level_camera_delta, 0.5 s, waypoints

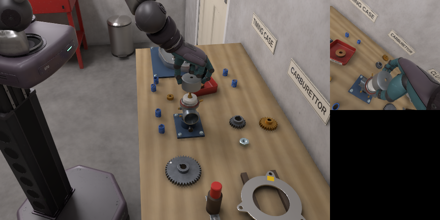R 71 498 725, 0 100 0, 99 0 14, 53, tips 15 13 124, 24 81 125, 7 82 125, -10 42 56, -22 42 51. Base. Camera 687, -1 65 76, 100 2 0

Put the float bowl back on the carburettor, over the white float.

R498509499500500500485t500512499i500494500m500494499r500500500l500500500
